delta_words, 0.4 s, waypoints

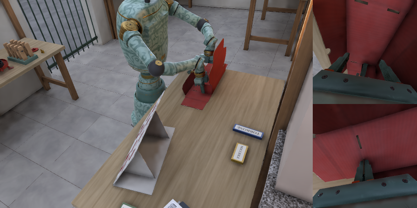R 211 961 1236, 17 98 -9, 49 0 87, 2. L 246 897 1347, -14 94 -30, 88 -2 -48, 89. Base. Camera 978, -7 64 76, 99 10 0

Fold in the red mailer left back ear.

R right 1 down 12 near 1 tipleft 1 close 2 L right 42 up 33 away 75 tipaway 5 tipright 4 close 13 B500500500
